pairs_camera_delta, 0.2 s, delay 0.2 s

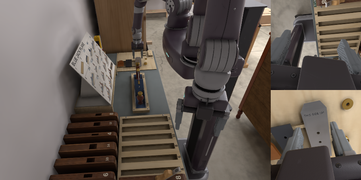R 20 -276 1436, 5 79 61, 100 -4 -2, 55. L 173 103 491, 4 78 63, -97 -12 22, 94. Base. Camera 716, -5 -78 -62

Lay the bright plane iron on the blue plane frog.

R: position x=+3 y=+18 z=+10 | L: position x=+0 y=+0 z=+0 | base forward=+0 left=+0 turn_left=+0.0
